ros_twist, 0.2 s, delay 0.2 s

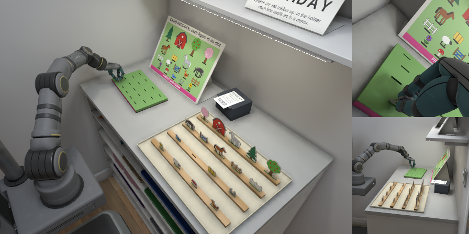R 506 417 42, 14 1 -99, 97 -20 13, 2, tips 12 30 105, 18 43 106, 4 46 105. Base. Camera 110 -638 769, 43 59 -68, 80 -59 -1

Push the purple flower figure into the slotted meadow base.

twist: {linear: {x: 0.000, y: 0.000, z: 0.000}, angular: {x: 0.00, y: 0.00, z: 0.00}}
gripper: {position: 0.017}
thumb: {thumb_x: 0.000, thumb_y: 0.006, thumb_z: 0.004}
index: {index_x: -0.001, index_y: 0.008, index_z: 0.001}
middle: {middle_x: 0.000, middle_y: 0.005, middle_z: -0.001}
cmd_vel: {linear: {x: 0.000, y: 0.000}, angular: {z: 0.00}}
